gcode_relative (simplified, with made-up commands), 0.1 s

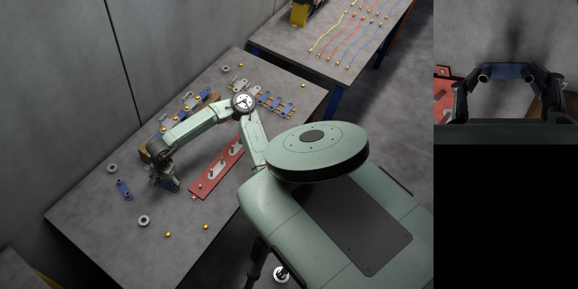R 567 245 20, 0 -1 -100, 88 47 0, 92. Base. Camera -113 471 1259, 47 -33 -81, -58 -82 0

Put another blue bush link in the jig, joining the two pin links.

G91 G1 X0.0 Y0.0 Z0.0 A0.0 B0.0 C0.0 S82.3
